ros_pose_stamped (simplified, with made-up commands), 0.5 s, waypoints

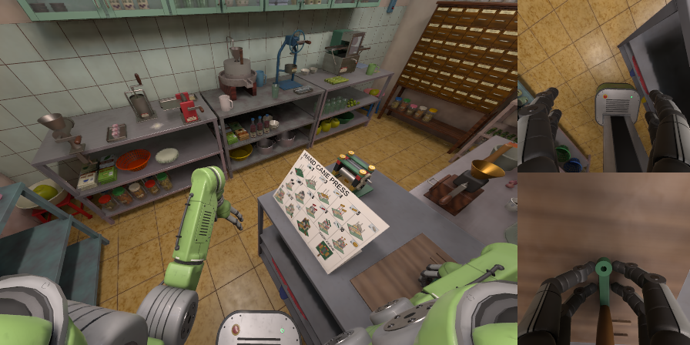R 241 -587 23, 0 0 -100, 85 53 0, 22, tips 18 -18 147, 18 19 147, -18 19 147, -18 -19 147. L 435 148 84, 0 0 -100, 0 -100 0, 126, tips 18 74 147, 18 -74 147, -18 -74 147, -18 74 147. Base. Camera 112 -1 708, 69 1 -72, 1 -100 0
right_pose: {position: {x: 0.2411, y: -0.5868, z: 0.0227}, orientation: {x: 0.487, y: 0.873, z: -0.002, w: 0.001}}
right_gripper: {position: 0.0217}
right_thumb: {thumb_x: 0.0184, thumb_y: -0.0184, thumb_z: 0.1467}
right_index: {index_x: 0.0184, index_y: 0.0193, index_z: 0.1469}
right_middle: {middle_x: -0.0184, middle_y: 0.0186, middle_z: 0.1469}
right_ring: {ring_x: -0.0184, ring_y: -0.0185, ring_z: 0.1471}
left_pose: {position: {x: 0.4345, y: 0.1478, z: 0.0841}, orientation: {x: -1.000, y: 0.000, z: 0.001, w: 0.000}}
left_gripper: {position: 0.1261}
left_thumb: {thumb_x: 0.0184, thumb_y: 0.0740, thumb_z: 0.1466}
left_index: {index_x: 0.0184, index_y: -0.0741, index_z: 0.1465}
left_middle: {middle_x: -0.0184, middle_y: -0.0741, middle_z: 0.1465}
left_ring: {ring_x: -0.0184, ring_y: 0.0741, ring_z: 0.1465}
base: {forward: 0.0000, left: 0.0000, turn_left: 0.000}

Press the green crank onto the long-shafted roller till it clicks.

right_pose: {position: {x: 0.2410, y: -0.5866, z: 0.0266}, orientation: {x: 0.487, y: 0.873, z: -0.002, w: 0.001}}
right_gripper: {position: 0.0013}
right_thumb: {thumb_x: 0.0184, thumb_y: 0.0147, thumb_z: 0.1275}
right_index: {index_x: 0.0184, index_y: -0.0272, index_z: 0.1165}
right_middle: {middle_x: -0.0184, middle_y: -0.0247, middle_z: 0.1203}
right_ring: {ring_x: -0.0184, ring_y: 0.0247, ring_z: 0.1200}
left_pose: {position: {x: 0.4343, y: 0.1478, z: 0.0843}, orientation: {x: -1.000, y: 0.000, z: 0.001, w: 0.000}}
